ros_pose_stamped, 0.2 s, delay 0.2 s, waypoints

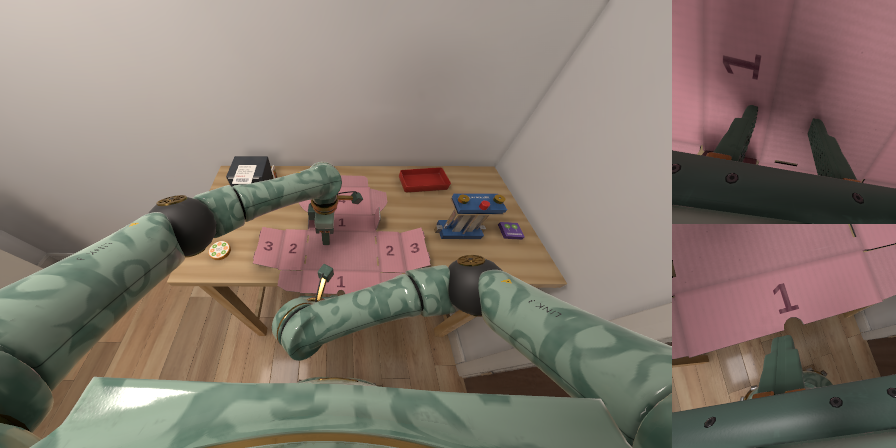R 322 15 831, 51 -23 -83, -9 -97 21, 0. L 525 45 835, 0 0 -100, -100 -1 0, 54. Base. Head 2 53. Camera 125 3 1409, 60 2 -80, 4 -100 0
right_pose: {position: {x: 0.3222, y: 0.0154, z: 0.8308}, orientation: {x: 0.957, y: -0.016, z: 0.267, w: 0.115}}
right_gripper: {position: 0.0000}
left_pose: {position: {x: 0.5245, y: 0.0449, z: 0.8350}, orientation: {x: 0.711, y: -0.703, z: 0.001, w: 0.001}}
left_gripper: {position: 0.0543}
base: {forward: 0.0000, left: 0.0000, turn_left: 0.000}
head: {pan: 0.036, tilt: 0.925}

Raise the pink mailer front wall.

right_pose: {position: {x: 0.3336, y: 0.0248, z: 0.8072}, orientation: {x: 0.952, y: -0.026, z: 0.282, w: 0.117}}
right_gripper: {position: 0.0009}
left_pose: {position: {x: 0.5247, y: 0.0450, z: 0.8266}, orientation: {x: 0.712, y: -0.702, z: 0.003, w: 0.001}}
base: {forward: 0.0001, left: 0.0003, turn_left: 0.000}
head: {pan: 0.023, tilt: 0.924}
